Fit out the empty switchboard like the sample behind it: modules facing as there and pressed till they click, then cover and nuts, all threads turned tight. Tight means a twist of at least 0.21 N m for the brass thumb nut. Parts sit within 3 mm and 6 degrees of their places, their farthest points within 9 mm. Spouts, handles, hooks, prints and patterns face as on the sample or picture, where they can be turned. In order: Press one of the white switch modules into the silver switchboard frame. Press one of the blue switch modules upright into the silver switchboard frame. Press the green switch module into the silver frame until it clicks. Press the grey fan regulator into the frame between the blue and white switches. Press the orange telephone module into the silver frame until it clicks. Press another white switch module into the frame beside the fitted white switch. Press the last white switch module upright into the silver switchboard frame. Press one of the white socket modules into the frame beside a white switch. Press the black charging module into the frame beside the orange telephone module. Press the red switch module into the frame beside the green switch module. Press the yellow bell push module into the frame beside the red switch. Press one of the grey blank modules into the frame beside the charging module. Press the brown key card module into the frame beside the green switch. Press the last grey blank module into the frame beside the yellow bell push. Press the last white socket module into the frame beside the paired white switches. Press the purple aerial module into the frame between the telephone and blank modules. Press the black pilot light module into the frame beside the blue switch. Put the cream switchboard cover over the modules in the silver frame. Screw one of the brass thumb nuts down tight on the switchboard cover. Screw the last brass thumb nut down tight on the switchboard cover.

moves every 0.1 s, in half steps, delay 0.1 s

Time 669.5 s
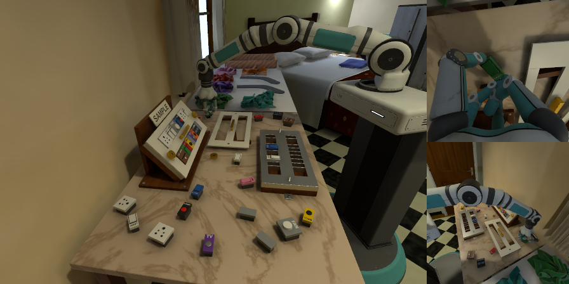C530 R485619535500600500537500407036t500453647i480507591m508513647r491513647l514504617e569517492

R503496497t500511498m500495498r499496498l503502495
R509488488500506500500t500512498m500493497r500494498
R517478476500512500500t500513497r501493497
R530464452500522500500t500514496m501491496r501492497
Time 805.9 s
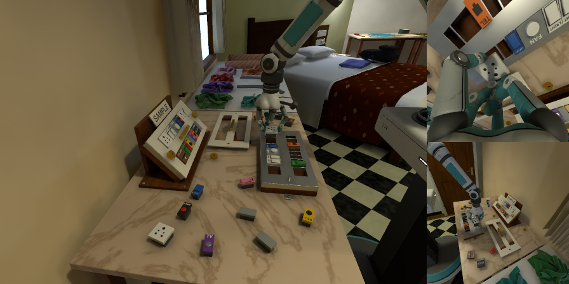C530 R548601452500600500401500516035t500454649i480507591m507512648r490512647l514504617e604464409

R508526502r503497497
R504528501r502496497
R502522499m499495498r501494497
R502512499r500493497
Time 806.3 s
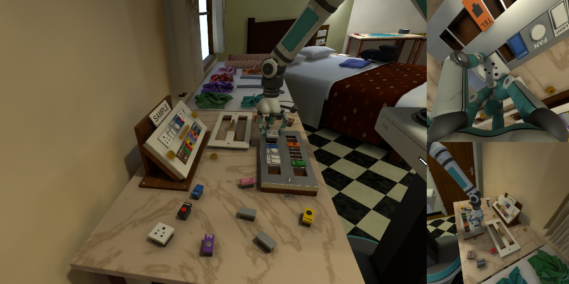C530 R550607452500600496401500515035t500454649i480507591m508512648r493513647l514504617e601467412

hold
R502500499
hold
hold
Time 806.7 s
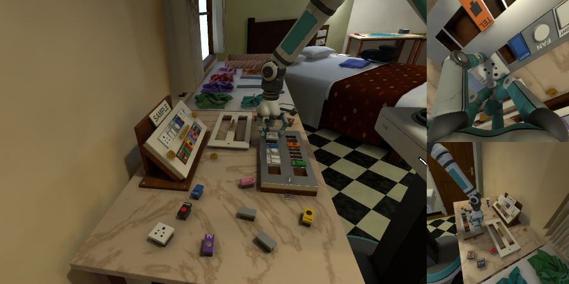C530 R550609452500600496401500515034t500454649i480507591m508512648r492512646l514504617e601468413

Rt500518496r500498500
hold
Rr501496500
Rt500514497m499490496r501492498
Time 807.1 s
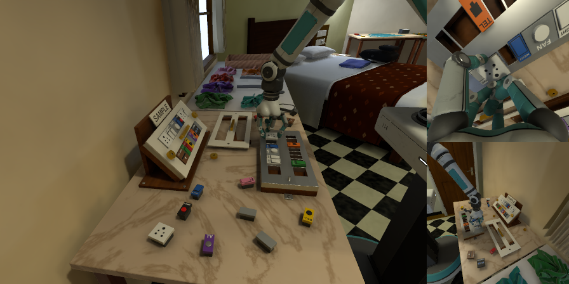C530 R550609452500600496401500515036t500457649i480507591m508515649r491515648l514504617e600468413

Rr501488496
Rr501486494
hold
hold
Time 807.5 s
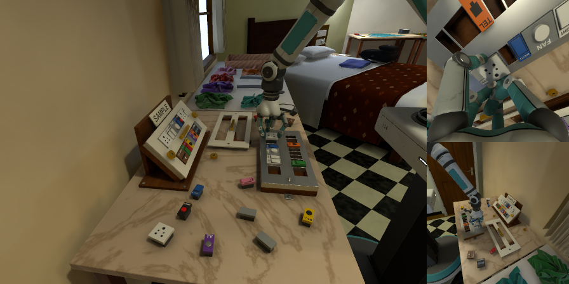C530 R550609452500600496401500515035t500456649i480507591m508514649r491514648l514504617e600468413

hold
R500504500498500501500
R500510500
R501514498
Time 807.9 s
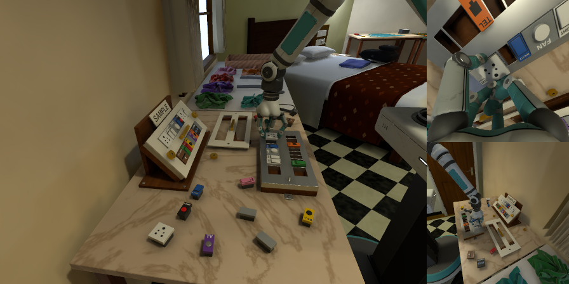C530 R549609452499600495401500515034t500456649i480507591m507514648r491513648l514504617e600468413

R501516498500500500500
hold
hold
R502504499r501498499
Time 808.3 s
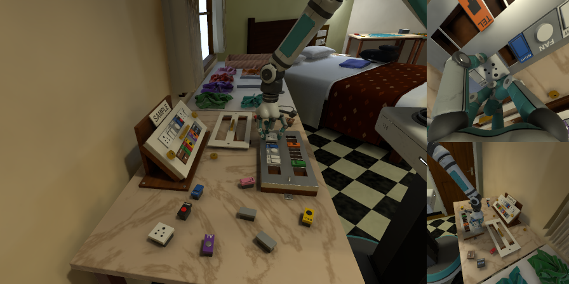C530 R549611452500600495401501515034t500455649i480507591m507513648r491512648l514504617e599469414

Rr502498498
Rr500500499l501501498
Rt500509498m500495498r500499500
R501498498
Rm500494498r500497499
Rr501497499
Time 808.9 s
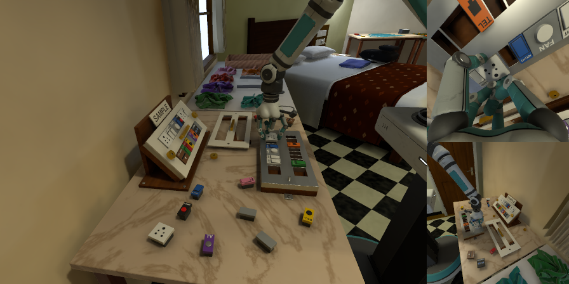C530 R550611452500600495401500515036t500456649i480507591m507514649r491514648l514504617e599469414

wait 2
Rt500496501m502500500r499500500
hold
Rt500495501
Rt500497500
hold
Rt500498500m501500500
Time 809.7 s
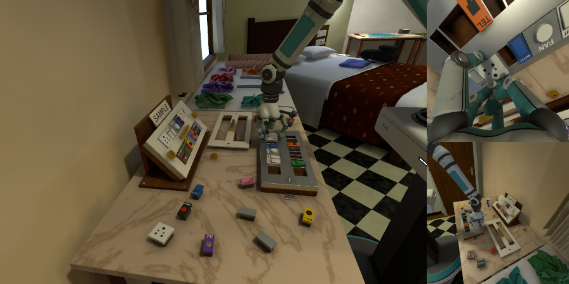C530 R549611452499600495401500515040t500450650i480507591m508515649r490515648l514504617e599469414

Rt500498500m502500500
hold
Rt500498500
hold
Rt500498500
hold
R502496501501500498500t500488498l503502496
R498482499501500490500
R499468498501500480500
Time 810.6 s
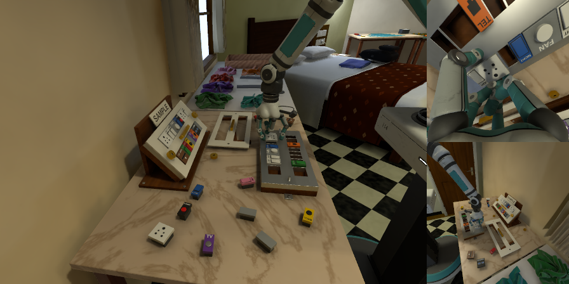C530 R549611452500600495401501515046t500444650i480507591m510515649r490515648l514504617e599469414

R524476496503500474500t500498499l503501496
R549494495502498476500t500502499
R539510494500498485500t500504499
R513520497500500494500
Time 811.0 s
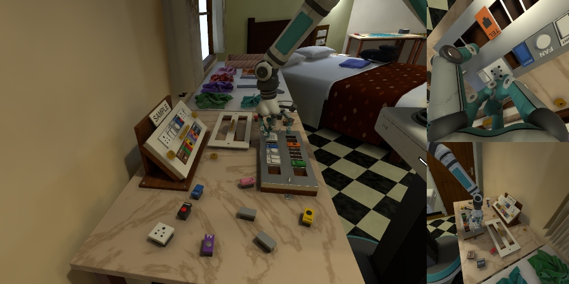C530 R555607451517599497403517514051t500436648i480507591m510515649r490515648l514504617e598469412

R501532498t500502499m501500500
R501544496m500503502r499502501
R506544493m500505503
R515540492
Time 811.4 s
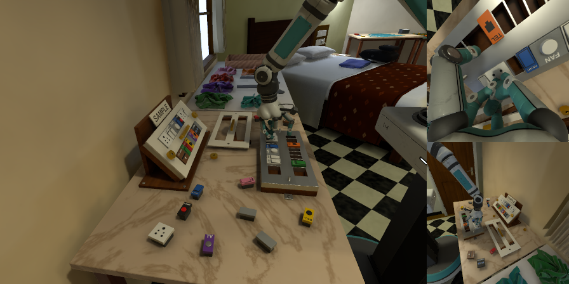C530 R555610451518598498403518514040t500440647i480507591m511506644r490506644l514504617e596471413

R514536493
R509528496
R510498501
R512472501
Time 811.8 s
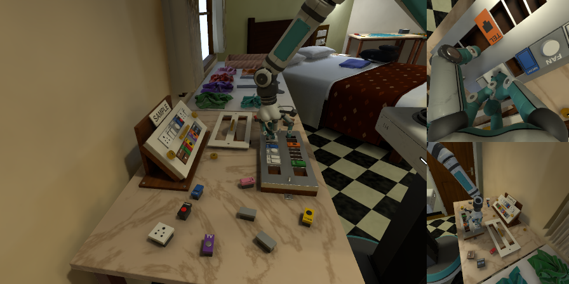C530 R555611451519598497403519514033t500440647i480507591m506500640r493501640l514504617e595472413

R508474502m504510506r496510506
R502486501t500502500m502504502r498504502
Rt500503500
Rt500502500
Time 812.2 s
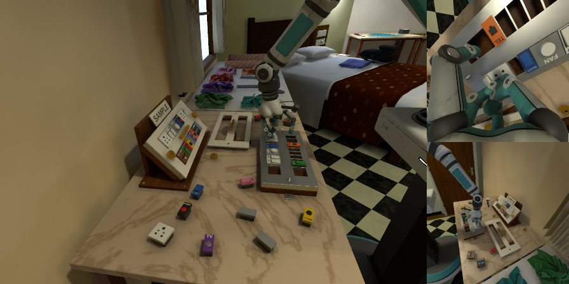C530 R556607451520598497403520514047t500440647i480507591m510513648r489514648l514504617e598470412

Rt500499500
R496498501
R489498501t500499500
R493508502
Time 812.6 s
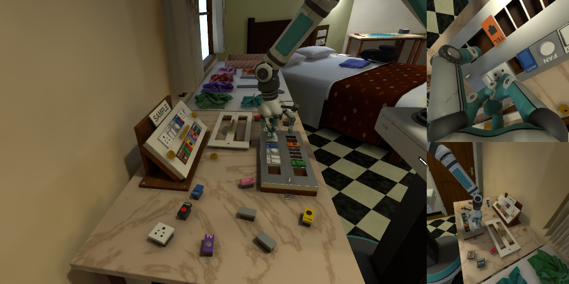C530 R556607451520598497403520514047t500441647i480507591m510514649r489515648l514504617e598470412

R498518501
R498522501
R498528499m500504502r499504502
R501536498m500505502r499505502
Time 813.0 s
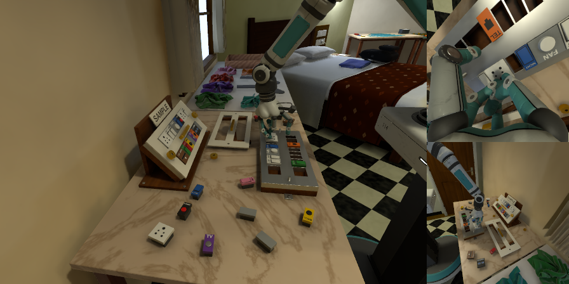C530 R554609451519598497403519514043t500441647i480507591m511509646r490510646l514504617e596471413

R505542495
R510542494
R514534493m501510506
R514532495
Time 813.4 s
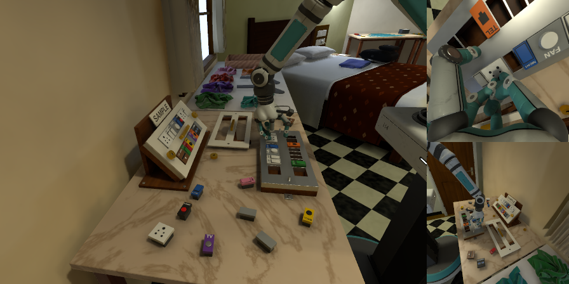C530 R552612452518598497403518514038t500441647i480507591m510503642r490504642l514504617e594473414

R512526495
R515498498
R519470499499500498500
R515472500m502507504r499507503
